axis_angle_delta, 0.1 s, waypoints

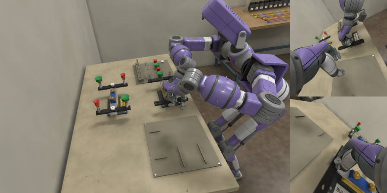R 498 63 87, 0 0 -100, 99 15 0, 8, tips 9 30 123, 17 62 125, 7 44 64, -10 41 57. L 506 247 196, 0 0 -100, -38 93 0, 42, tips 15 -18 124, 24 -75 126, 6 -75 125, -10 -40 66. Base. Camera 707 982 825, -5 -80 -60, -99 13 -9

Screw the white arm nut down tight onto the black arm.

right position: 0.0 -0.2 0.0; rotation: -0.03 0.00 -1.00 5.2; gripper: 0.0; thumb: 1.3 3.8 -1.8; index: 0.6 -3.5 -1.9; middle: 0.0 0.1 -0.1; ring: 0.0 0.1 -0.1
left position: 0.1 -0.1 -0.1; gripper: 4.2; thumb: 0.0 0.0 0.0; index: 0.0 -0.1 0.0; middle: 0.0 0.0 0.0; ring: 0.0 0.0 0.0
base: 0.0 0.0 0.0
